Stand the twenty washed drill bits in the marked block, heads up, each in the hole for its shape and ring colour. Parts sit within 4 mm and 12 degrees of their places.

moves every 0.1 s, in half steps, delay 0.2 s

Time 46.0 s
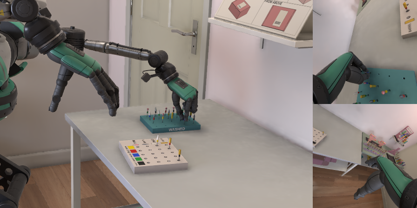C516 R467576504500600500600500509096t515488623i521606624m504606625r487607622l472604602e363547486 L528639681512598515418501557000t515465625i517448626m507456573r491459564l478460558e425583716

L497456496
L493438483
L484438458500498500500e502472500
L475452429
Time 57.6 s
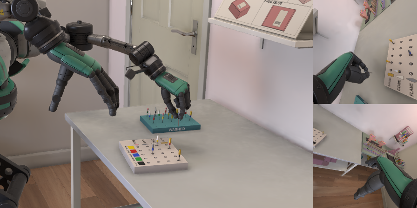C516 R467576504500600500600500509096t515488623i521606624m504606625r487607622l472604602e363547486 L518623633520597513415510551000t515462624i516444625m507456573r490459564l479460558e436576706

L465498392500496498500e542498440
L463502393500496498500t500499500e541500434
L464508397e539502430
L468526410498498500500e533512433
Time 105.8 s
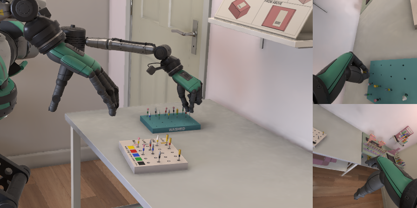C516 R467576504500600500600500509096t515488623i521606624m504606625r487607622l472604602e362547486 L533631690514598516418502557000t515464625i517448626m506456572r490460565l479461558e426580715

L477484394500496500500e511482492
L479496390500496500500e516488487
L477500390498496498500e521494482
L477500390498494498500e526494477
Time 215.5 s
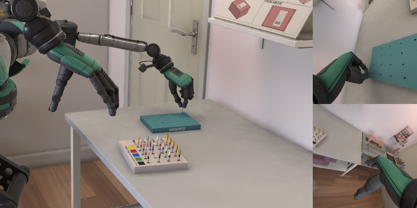C516 R467576504500600500600500509096t515488623i521606624m504606625r487607622l472604602e363547486 L527633707518598513418508557000t515463624i516446626m506456572r490459565l479461558e417577721

L477470406500498500500e490476504
L475488391500498500500e496484501
L476494386498496498500e507484495
L474500387498496500500
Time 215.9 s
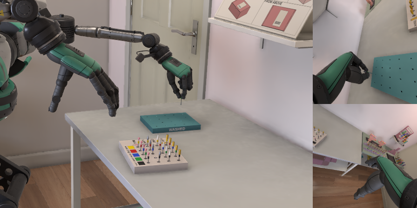C516 R467576504500600500600500509096t515488623i521606624m504606625r487607622l472604602e363547486 L524624692518597513417508556000t515463624i516446626m506456572r490459565l479461558e416572722

L474500389498496500500
L474500389500496500500
L476500386500496500500
L476500386498496500500e541488470
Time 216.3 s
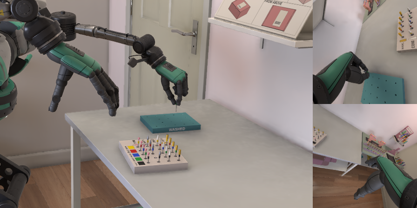C516 R467576504500600500600500509096t515488623i521606624m504606625r487607622l472604602e363547486 L518624669518597513416509553000t515463624i516446626m506456572r490459565l479461558e419570719

L476500386498496500500e546484463
L474498389500496498500e548486459
L474498387500496498500e551488453
L474500387498496500500
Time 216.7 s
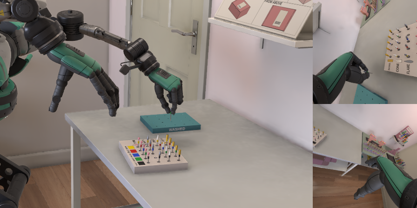C516 R467576504500600500600500509096t515488623i521606624m504606625r487607622l472604602e363547486 L514624645518597513415509551000t515463624i516446626m506456572r490459565l479461558e429567712

L474500387498496500500
L474502389500496500500
L475506391e552496426
L477524405500498500500e544502429
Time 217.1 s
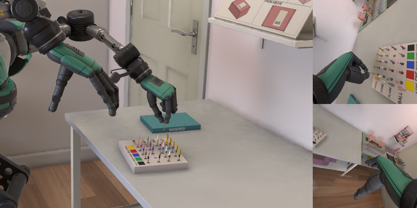C516 R467576504500600500600500509096t515488623i521606624m504606625r487607622l472604602e362547486 L508623621518597514413510548000t515463624i516446626m506456572r490459565l479461558e440566700

L483540424e534512441
L490542455498498498500
L495538483
L500522498
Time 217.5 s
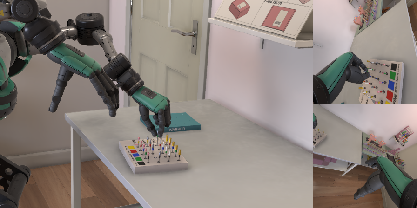C516 R467576504500600500600500509096t515488623i521606624m504606625r487607622l472604602e362547486 L504629603518597514412509547000t515463624i516446626m506456572r490459565l479461558e448568687

L500506500500500500500
L500498500
hold
hold
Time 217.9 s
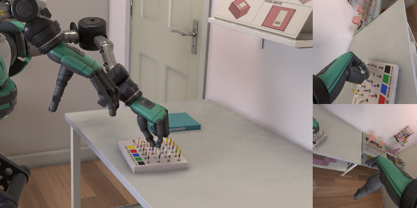C516 R467576504500600500600500509096t515488623i521606624m504606625r487607622l472604602e363547486 L504633602519597514412510547000t515463624i516446626m506456572r490459565l479461558e448570687

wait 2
L500506500502500502500
L500514500
L500516500502500502500
L500514502
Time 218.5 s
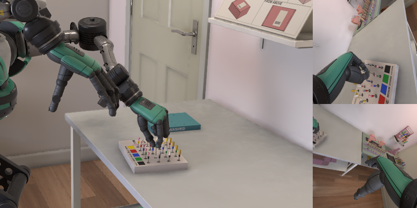C516 R467576504500600500600500509096t515488623i521606624m504606625r487607622l472604602e363547486 L504634602518597515412509547000t515463624i516446626m506456572r490459565l479461558e448570686

L500514502
L500514500
L500510500
hold
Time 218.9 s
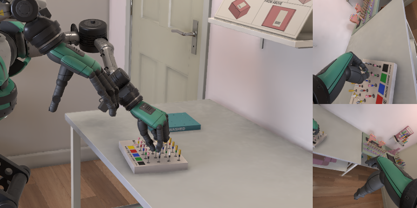C516 R467576504500600500600500509096t515488623i521606624m504606625r487607622l472604602e363547486 L504637602518597515412509547000t515463624i516446626m506456572r490459565l479461558e449572686

hold
hold
Lt500499500i500501500
Lt500499500i500501500
Lt500501500i500499500
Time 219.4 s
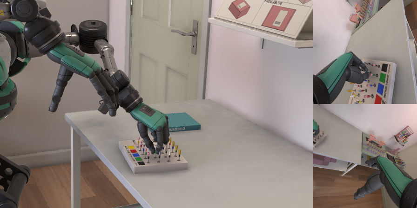C516 R467576504500600500600500509096t515488623i521606624m504606625r487607622l472604602e363547486 L504638602518597515412509547000t515463624i516446626m506456572r490459565l479461558e449572686

Lt500502500i500498500
Lt500503500i500497500
Lt500504500i499496500
Lt500503500i499495500m500500501r500500501l500500501
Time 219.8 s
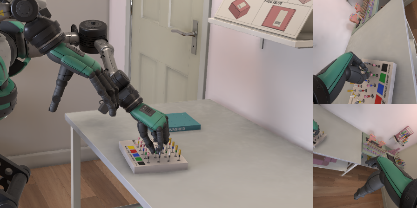C516 R467576504500600500600500509096t515488623i521606624m504606625r487607622l472604602e363547486 L504638602518597515412509547000t515465624i516444626m506456572r490459565l479461558e449572686

hold
Lm500500502
hold
hold
hold
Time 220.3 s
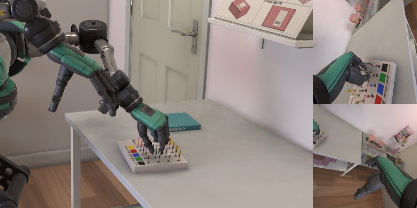C516 R467576504500600500600500509096t515488623i521606624m504606625r487607622l472604602e363547486 L504638602518597515412509547005t514467624i515439626m506456574r490459566l478461559e449572686

L498480500t501505500i500495500
L498458502t501510500i500489500e495474507
L502434522t500515500i499485500e487460519
L506426546t500515500i500485500
L509436576
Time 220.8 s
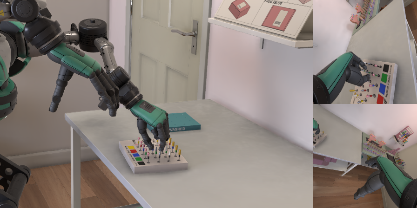C516 R467576504500600500600500509096t515488623i521606624m504606625r487607622l472604602e363547486 L504633603518597515412509547014t515474624i515432626m506456574r490459566l478461559e448568687

L511458600
L516476613e444494577
L516484613t500501500
L514490605
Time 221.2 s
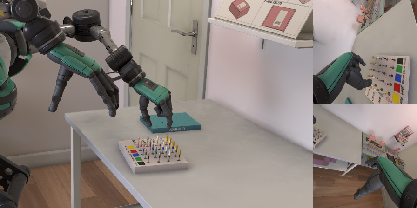C516 R467576504500600500600500509096t515488623i521606624m504606625r487607622l472604602e363547486 L506621620518597515412509547033t515486624i515420626m506456574r490459566l478461559e438565702

L512496593
L508498570
L506498546
L504500522
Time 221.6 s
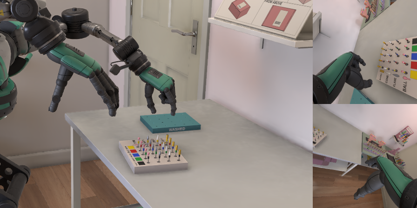C516 R467576504500600500600500509096t515488623i521606624m504606625r487607622l472604602e362547486 L509619640518597515412509547033t515487624i515420626m506456574r490459566l478461559e428566713

hold
hold
hold
hold
